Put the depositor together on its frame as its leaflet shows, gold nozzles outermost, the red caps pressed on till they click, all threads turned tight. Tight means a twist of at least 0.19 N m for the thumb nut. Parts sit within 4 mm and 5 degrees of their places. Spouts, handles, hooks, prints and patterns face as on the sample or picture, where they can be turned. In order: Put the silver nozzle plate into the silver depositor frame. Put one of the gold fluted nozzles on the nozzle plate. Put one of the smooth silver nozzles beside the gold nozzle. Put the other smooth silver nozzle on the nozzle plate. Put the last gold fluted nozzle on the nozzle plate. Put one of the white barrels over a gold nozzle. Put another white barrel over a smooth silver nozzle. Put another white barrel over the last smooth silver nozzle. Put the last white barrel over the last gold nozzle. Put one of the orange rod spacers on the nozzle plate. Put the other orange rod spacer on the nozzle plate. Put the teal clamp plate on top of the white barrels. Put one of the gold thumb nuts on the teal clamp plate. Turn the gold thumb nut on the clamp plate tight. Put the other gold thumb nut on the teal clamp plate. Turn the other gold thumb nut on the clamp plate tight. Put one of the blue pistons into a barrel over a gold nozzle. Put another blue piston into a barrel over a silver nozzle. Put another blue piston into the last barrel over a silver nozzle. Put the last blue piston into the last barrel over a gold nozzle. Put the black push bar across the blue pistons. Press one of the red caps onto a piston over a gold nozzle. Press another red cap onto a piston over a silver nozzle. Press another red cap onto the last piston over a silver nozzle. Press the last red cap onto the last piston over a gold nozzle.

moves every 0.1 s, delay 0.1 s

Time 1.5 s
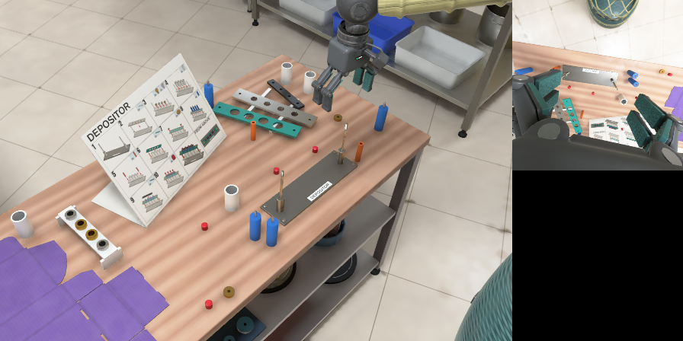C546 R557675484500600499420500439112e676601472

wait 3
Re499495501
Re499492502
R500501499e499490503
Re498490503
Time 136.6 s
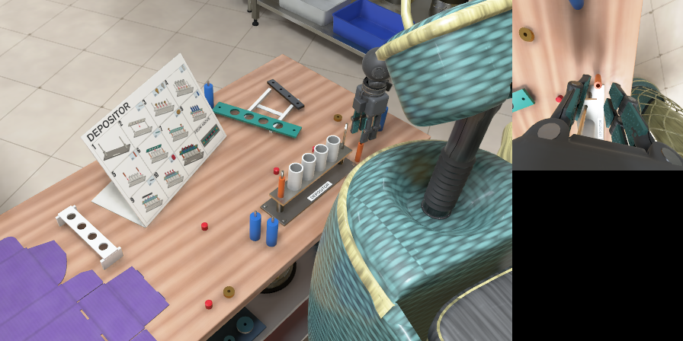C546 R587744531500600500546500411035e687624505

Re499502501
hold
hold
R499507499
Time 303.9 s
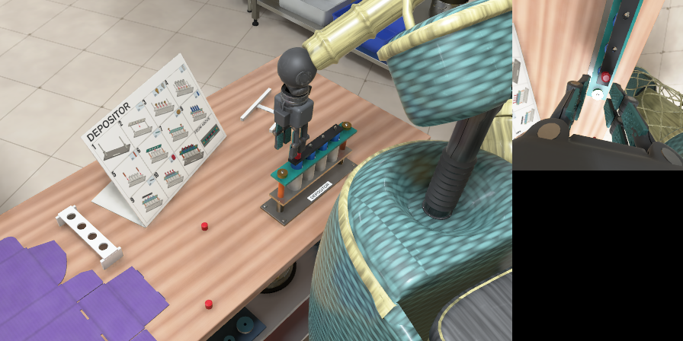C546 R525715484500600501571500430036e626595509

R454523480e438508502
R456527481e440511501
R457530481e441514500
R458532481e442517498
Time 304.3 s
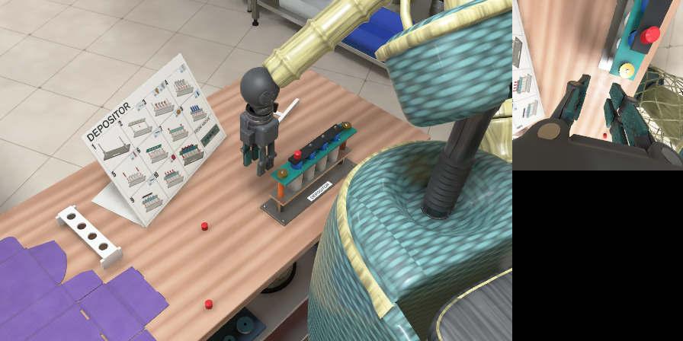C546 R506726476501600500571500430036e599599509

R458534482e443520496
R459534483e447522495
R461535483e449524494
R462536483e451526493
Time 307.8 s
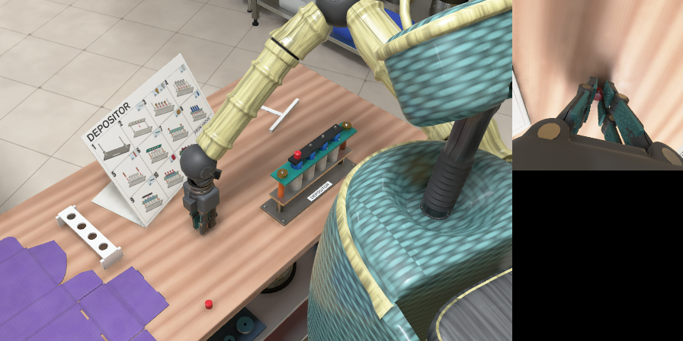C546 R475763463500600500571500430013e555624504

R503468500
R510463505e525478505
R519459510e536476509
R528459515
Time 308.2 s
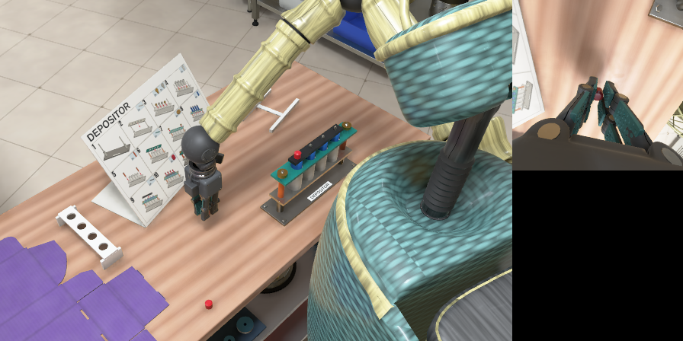C546 R480748465500600501571501430013e565614506

R534462517
R537464518e551477509
R539467520e554481510
R541470522e556483508
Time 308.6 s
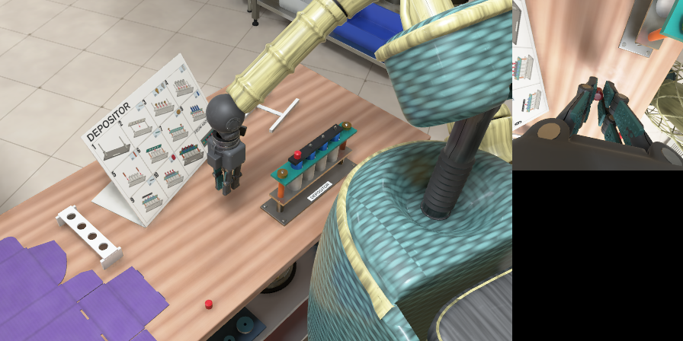C546 R496732473500600501571501430013e587603509

R542471522e557485505
R543472521e559487503
R543473522e559489502
R544475523e560492500
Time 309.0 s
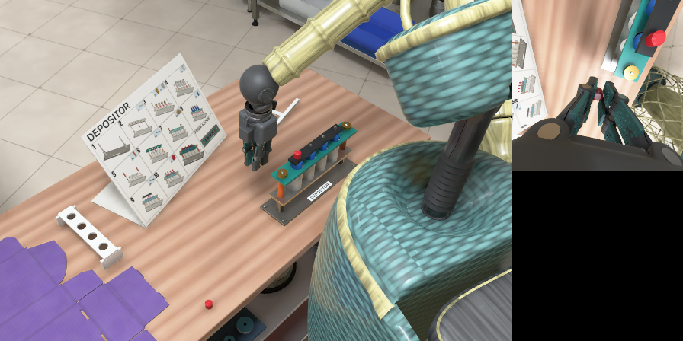C546 R514719482499600500571501430013e613597510

R544477523e560495498
R546480524e561499496
R546484524e560502495
R544495523e552508497
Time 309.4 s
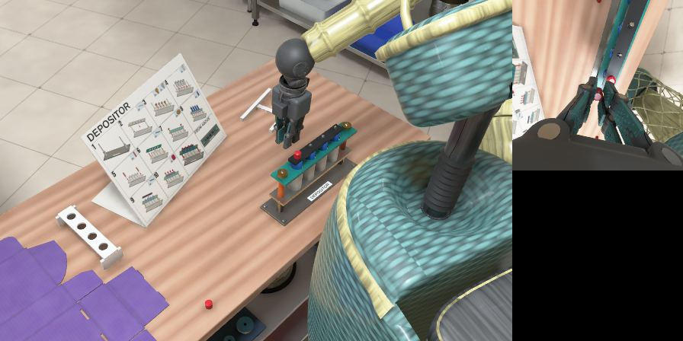C546 R534710492499600500571501430013e640597508

R538506520
R523515513
R509517506500500499500
R502511502
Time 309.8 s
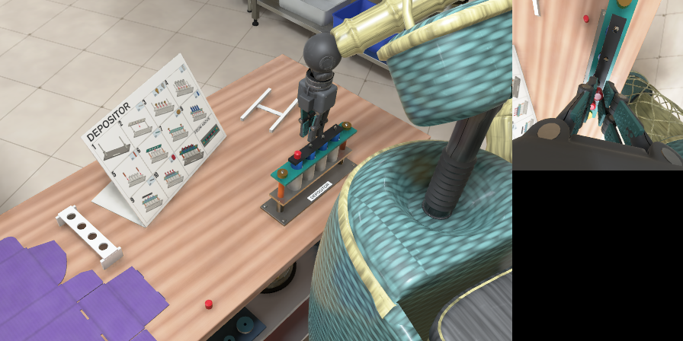C546 R545715498500600500571500430013e651601509

R500504500
hold
hold
R500506499
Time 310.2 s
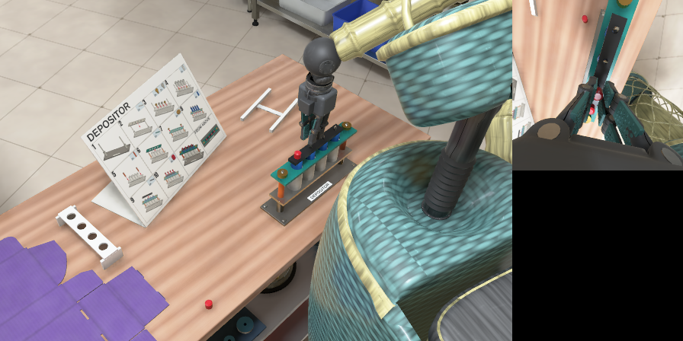C546 R545716498500600500571500430013e651601509

R500512499
R500513499e496507505
R500510500
R500508500
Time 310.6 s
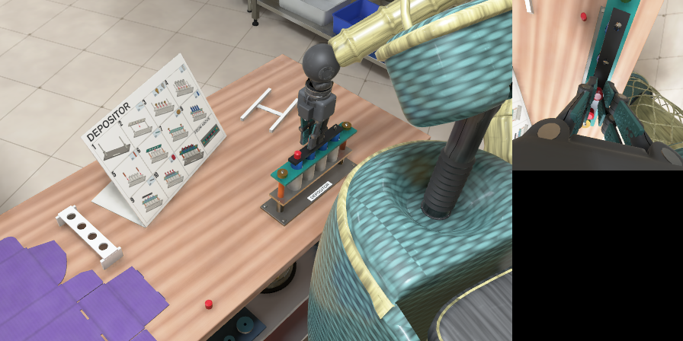C546 R545721498500600500571500430013e649603510

R499508500
R499510499
R500511500
R500514500
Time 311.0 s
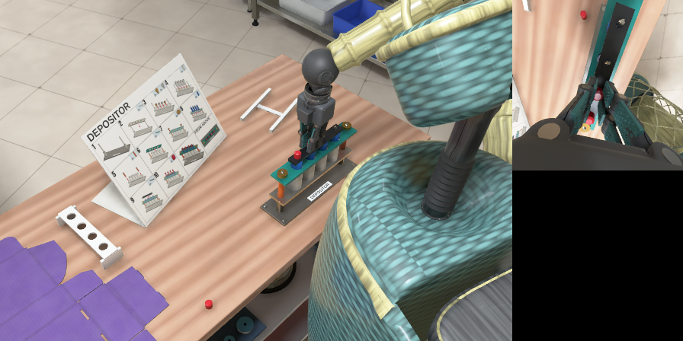C546 R545723498500600501572500430013e648603511

R500517500
R501518500
hold
hold
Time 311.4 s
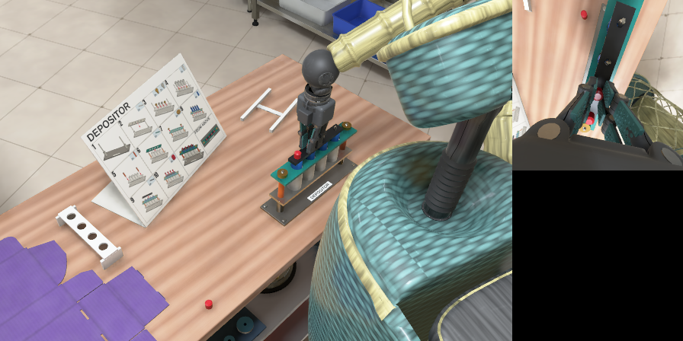C546 R545723498500600501572501430013e647603511

hold
R501508500e499505503
R501500500e502502501
R500498500
hold
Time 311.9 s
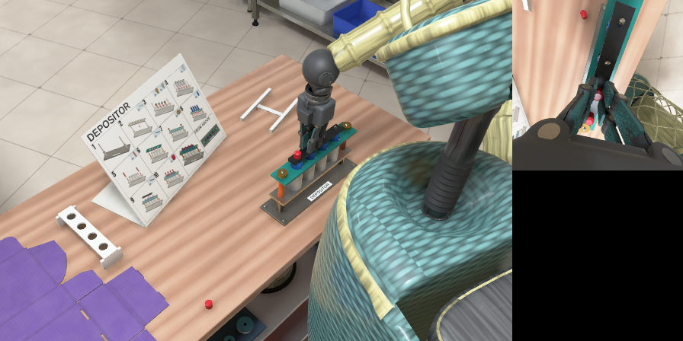C546 R545723498500600500571500430013e648604511

hold
R500498500
hold
R500498500500500500519
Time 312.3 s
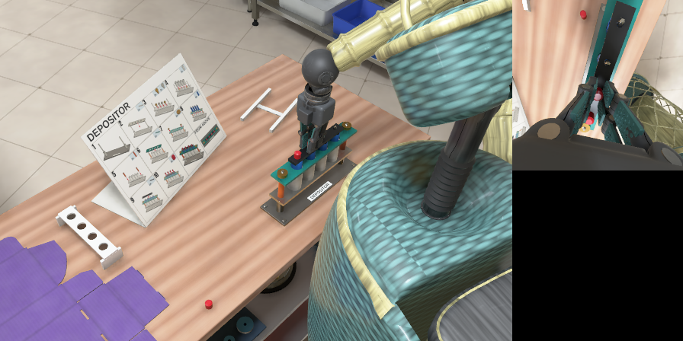C546 R545723498500600500571500430013e648604511

hold
hold
hold
hold
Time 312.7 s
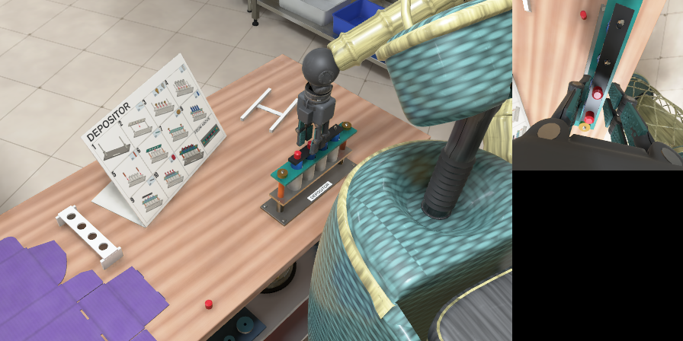C546 R545723498500600500571500430032e648604511

hold
hold
R500493500
R501484502500500500504
R503476511
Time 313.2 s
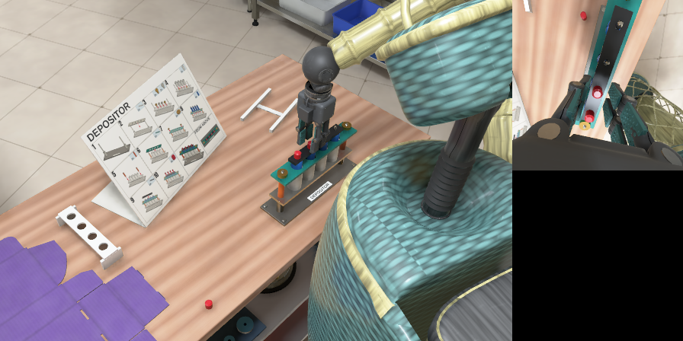C546 R545719499500600500571500430035e650602510

R505474522e520499494
R508484535e521508498
R510498545e518513502
R510509548e512516506
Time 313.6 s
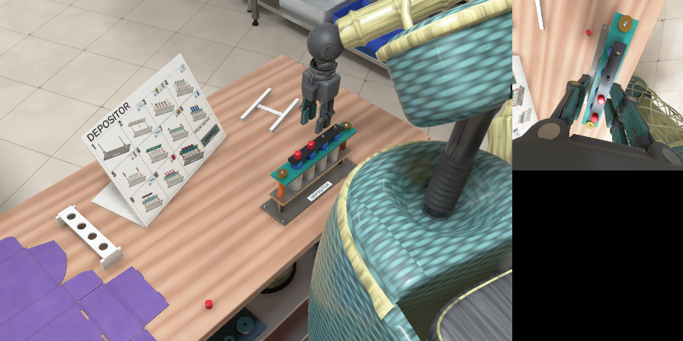C546 R549713513500600500571500430036e658605509

R510516546e508517508
R510526542e503519510
R509533537e499520511
R506540529e495521512
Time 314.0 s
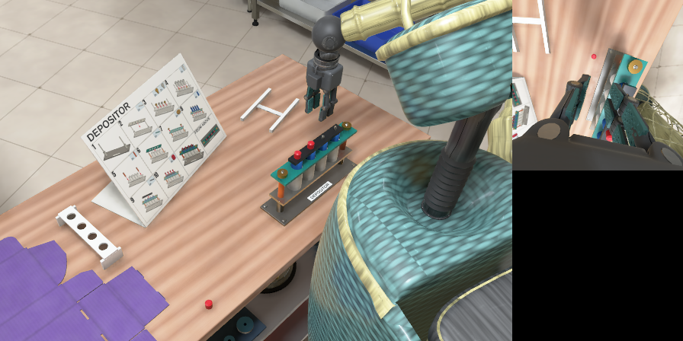C546 R553723531500600499571499430036e660613513

R504545523e491522513
R503548516e489522514
R502549511e486523514
R502548507e487521512
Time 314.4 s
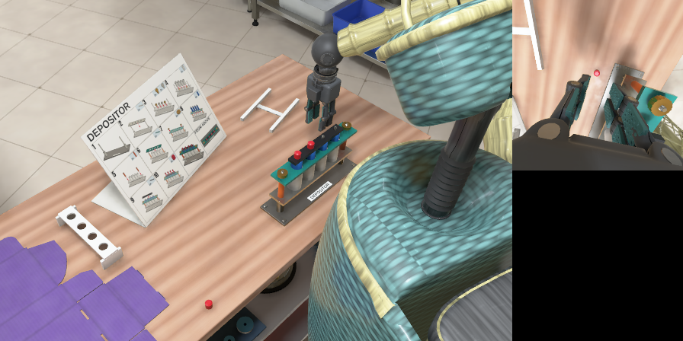C546 R555743539500600499571499430036e656623519

R501544503e487520511
R500532501e490515508
R499520500e493510505
R499509499
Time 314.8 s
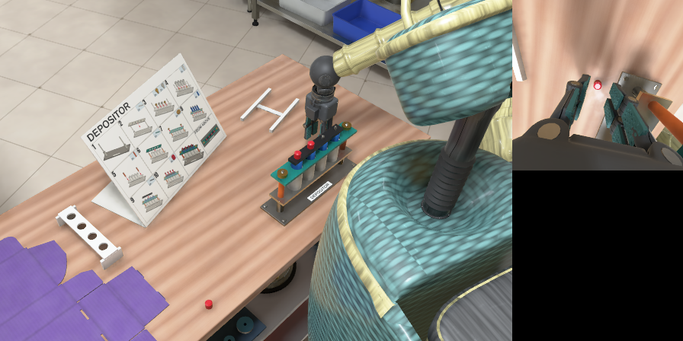C546 R555757540500600500571500430036e652630522

hold
R500500499
hold
R500501500
R500506499
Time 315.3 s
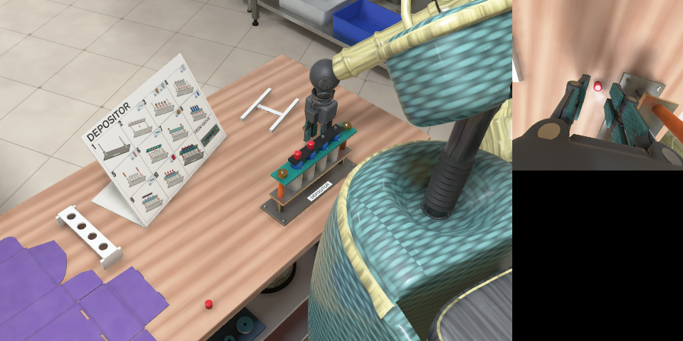C546 R555758540500600500571500430036e652630523

R500512499
R500516499
R499517500
R499514500
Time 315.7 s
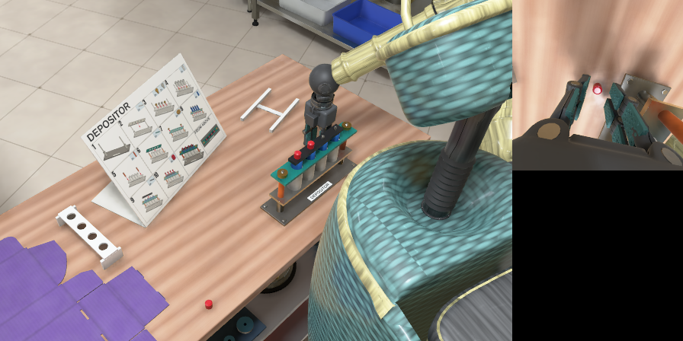C546 R555764540500600500571500430036e649632524

R500510500e497508503
R500505500
hold
hold
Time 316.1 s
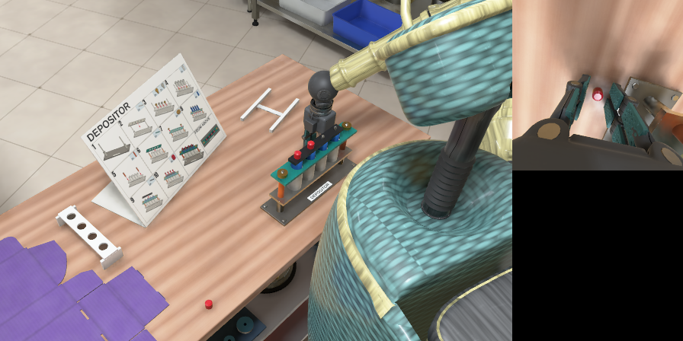C546 R555768540500600500571500430036e648634525

R500499499500500500464
hold
hold
hold
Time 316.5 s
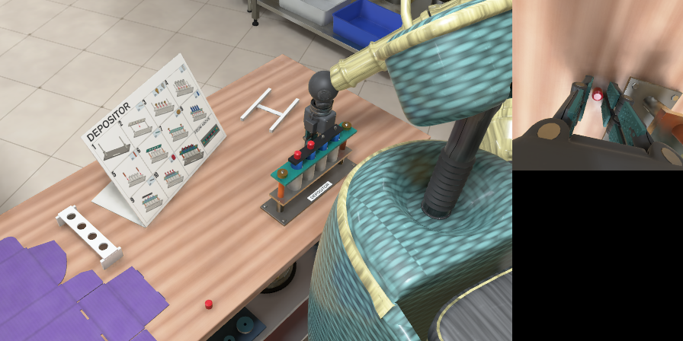C546 R555767540500600500571500430013e649634525

hold
hold
R499492500
R499482500
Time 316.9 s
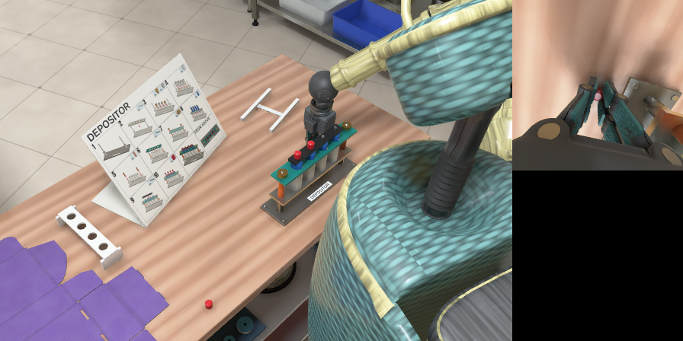C546 R555766540500600500571500430013e649634525

R500474499
R500470498e511487493
R500467499e512487492
R500467499e511486492
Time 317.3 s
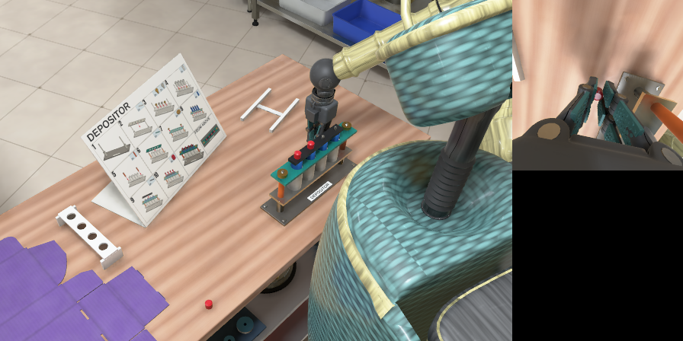C546 R555754540500600500571500430012e653628521

R499467498e510485492
R499464496e510484491
R499458493e512481489
R499452489e513479487
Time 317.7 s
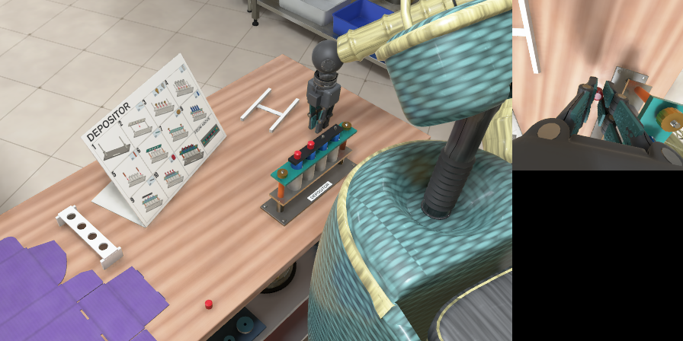C546 R555738538500600500571500430012e658620517

R500452482e513478485
R499456475e512479485
R498466465e508481487
R499478456e505483489
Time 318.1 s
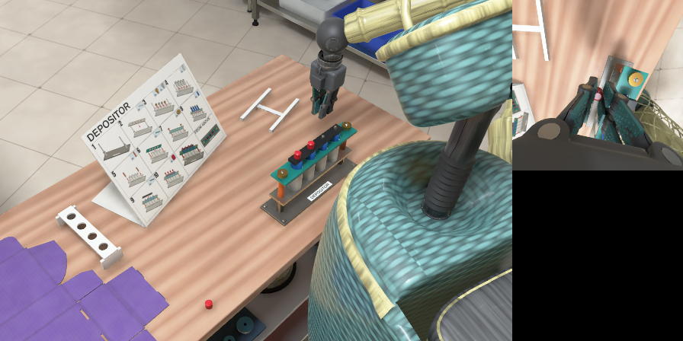C546 R555719528500600501571501430012e663611511

R499488453e501486492
R499494456e498489494
R499499467e497493497
R499502479e497497499
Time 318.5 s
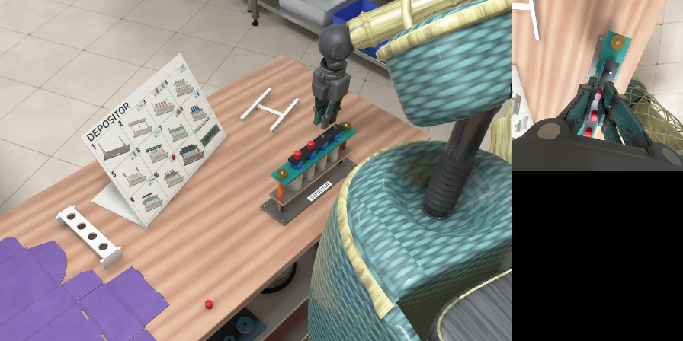C546 R555715510500600501572500430012e663606508

R499502491
R499501497
hold
hold
R499506500
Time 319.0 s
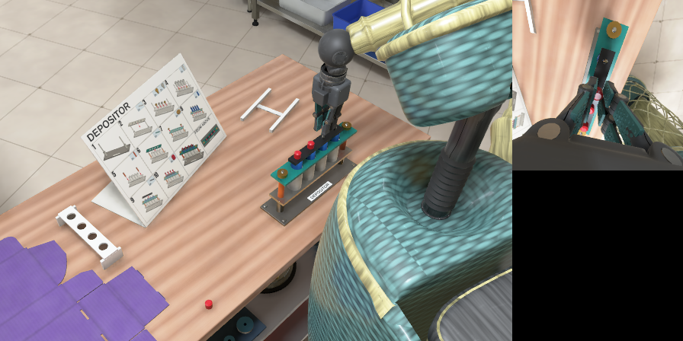C546 R554716507500600500571500430012e663606508

R499512499
R499512499
R499510500
R500509500
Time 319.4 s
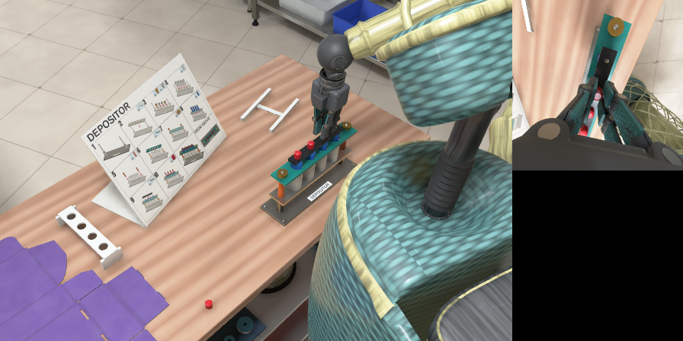C546 R554720507500600500572500430012e661607509

R500509500
R500509500
R500510500e497506504
R500513500e496507505
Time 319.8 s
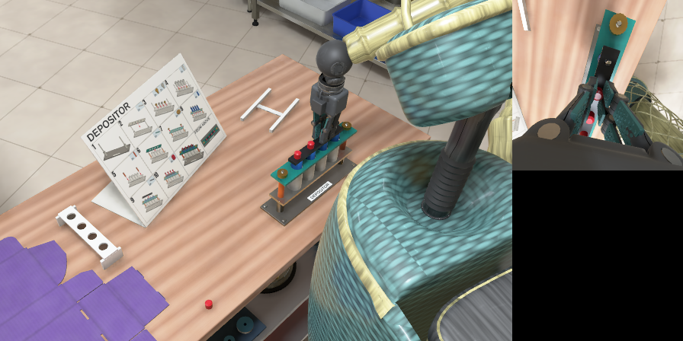C546 R554723507500600500571500430012e660608510

R500517500e495508506
R500518500
hold
hold
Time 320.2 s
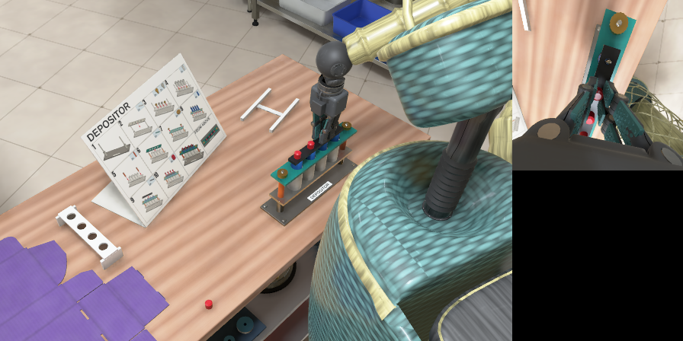C546 R554723507500600501571501430012e659608510

R501508500
R501500500
R500498500
R500498500
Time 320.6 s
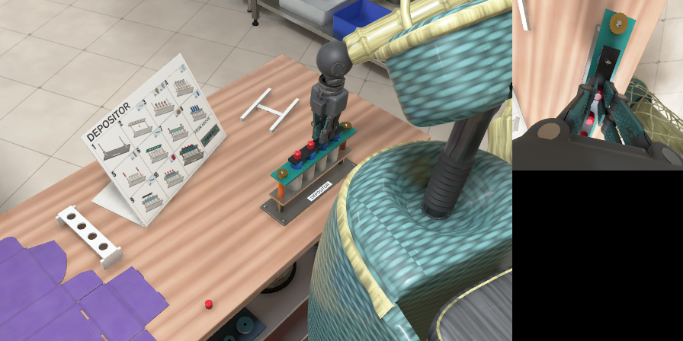C546 R554723507500600500571500430012e660608510

hold
hold
R500499500500500500519
hold
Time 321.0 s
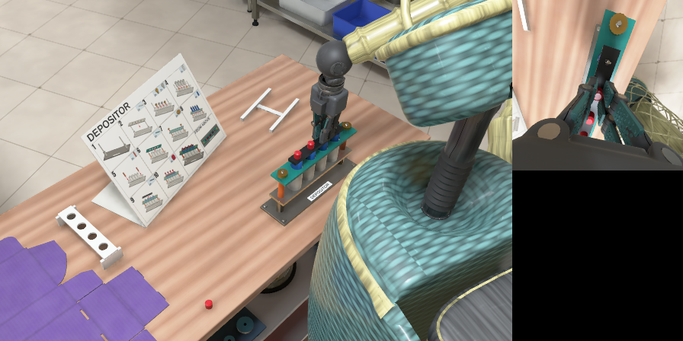C546 R554723507500600500571500430013e660608510

hold
hold
hold
hold
R499491498
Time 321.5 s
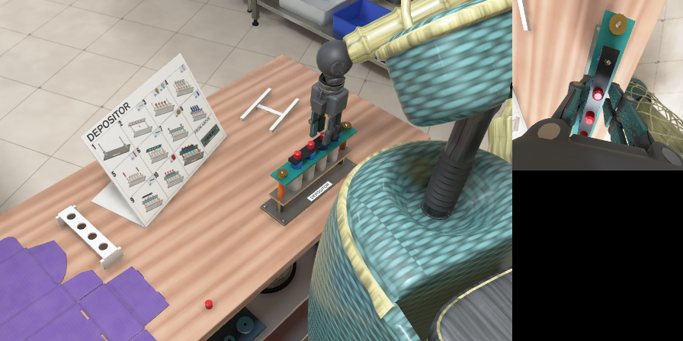C546 R554723507500600500571500430032e660607510

R497483495500500500504
R490478485e495489495
R481478473e484485496
R474485464e470482498
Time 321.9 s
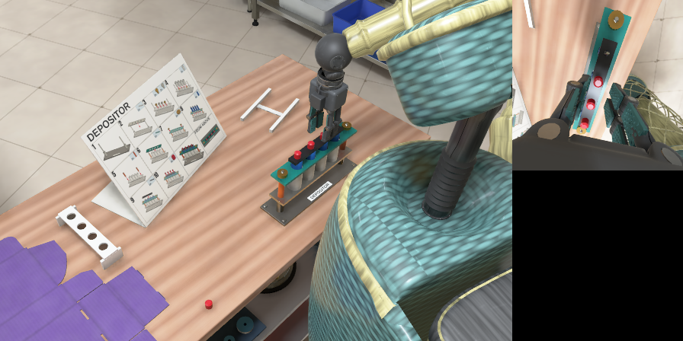C546 R550714501500600500571500430036e657602508

R470495458e460483500
R469503456e453485501
R470507457e451488500
R470509457e449490499
